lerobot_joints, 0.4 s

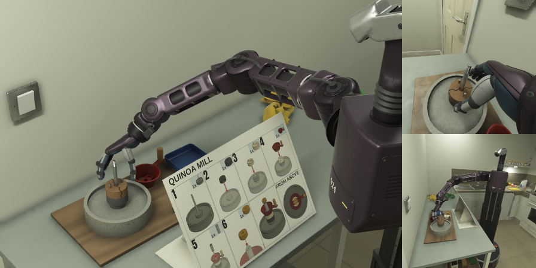R joints 66 69 -96 61 139 -25 -19, 533 -448 136, 11 41 -90, 97 -25 0, 72, tips 13 -3 104, 17 82 105, 3 82 105, -10 82 102, -23 82 89. Torso joints 827. Base. Camera 577 884 1175, -16 -81 -57, -98 19 1
{"j1.pos": 65.6, "j2.pos": 68.8, "j3.pos": -96.0, "j4.pos": 60.8, "j5.pos": 139.0, "j6.pos": -25.1, "j7.pos": -19.3, "grip.pos": 89, "thumb_x.pos": 12.6, "thumb_y.pos": -2.6, "thumb_z.pos": 104.2, "index_x.pos": 17.4, "index_y.pos": 81.9, "index_z.pos": 105.3, "middle_x.pos": 3.0, "middle_y.pos": 81.6, "middle_z.pos": 105.3, "ring_x.pos": -10.1, "ring_y.pos": 82.3, "ring_z.pos": 102.2, "little_x.pos": -23.4, "little_y.pos": 81.7, "little_z.pos": 89.1, "t1.pos": 826.6, "forward.pos": 0.0, "left.pos": 0.0, "turn_left.pos": 0.0}

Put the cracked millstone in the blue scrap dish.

{"j1.pos": 61.6, "j2.pos": 66.0, "j3.pos": -93.9, "j4.pos": 58.6, "j5.pos": 141.0, "j6.pos": -23.7, "j7.pos": -21.6, "grip.pos": 59, "thumb_x.pos": 12.6, "thumb_y.pos": 10.4, "thumb_z.pos": 104.2, "index_x.pos": 17.4, "index_y.pos": 69.1, "index_z.pos": 105.3, "middle_x.pos": 3.0, "middle_y.pos": 68.9, "middle_z.pos": 105.3, "ring_x.pos": -10.1, "ring_y.pos": 69.6, "ring_z.pos": 102.3, "little_x.pos": -23.4, "little_y.pos": 70.4, "little_z.pos": 91.9, "t1.pos": 826.6, "forward.pos": -0.1, "left.pos": 0.1, "turn_left.pos": 0.0}
